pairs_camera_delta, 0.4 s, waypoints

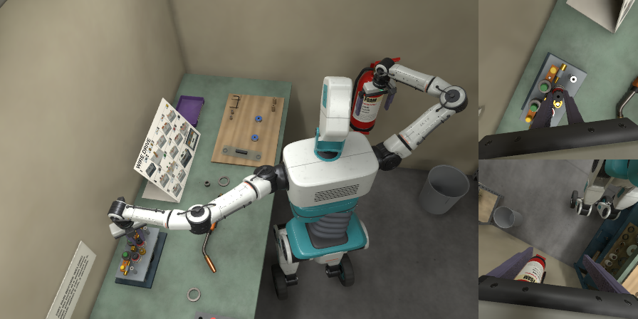R 620 -233 1799, 7 57 82, -98 19 -4, 128. L -421 335 1611, 7 58 81, 90 -40 20, 27. Base. Camera 1600, -7 -57 -82

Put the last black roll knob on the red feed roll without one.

R: position x=+0 y=+0 z=+0 | L: position x=-1 y=+0 z=+2 rotation rx=+3.8 ry=+29.5 rz=+41.6 grip=-26
